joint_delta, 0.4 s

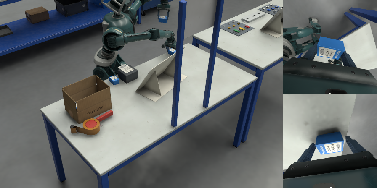R joints 99 -13 -118 70 104 -48 18, 464 177 23, 15 28 -95, -87 48 1, 100. L joints 126 83 -99 112 118 -105 -55, 340 355 253, 0 -25 -97, 100 -1 0, 72. Torso joints 307. Base. Camera 722 -2350 1468, -17 78 -60, 98 21 -1

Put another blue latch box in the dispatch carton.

R500500500500500499499460 L500500500500500500500488 B500500500
